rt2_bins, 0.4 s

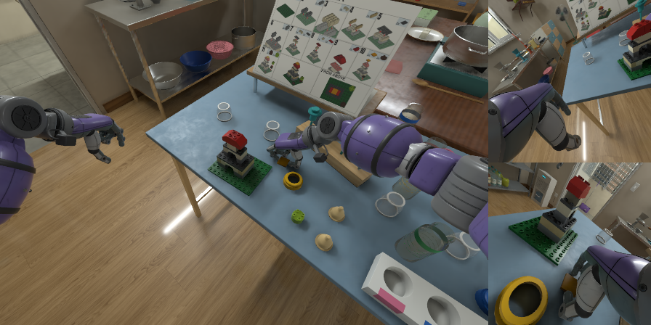R 593 -126 757, 0 0 -100, 52 85 0, 19, tips 16 23 106, 17 70 106, 6 44 72, -10 41 64. L 531 340 888, 0 0 -100, -97 26 0, 27, tips 14 -18 124, 15 -76 125, 7 -43 74, -10 -41 66. Base. Head 0 52. Camera 158 0 1316, 61 0 -79, 0 -100 0

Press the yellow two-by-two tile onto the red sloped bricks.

0 128 128 126 128 128 128 217 128 129 128 128 125 129 128 128 130 128 128 130 128 128 128 128 128 128 184 128 128 128 128 128 128 128 128 128 128 128 128 128 128 128 128 128
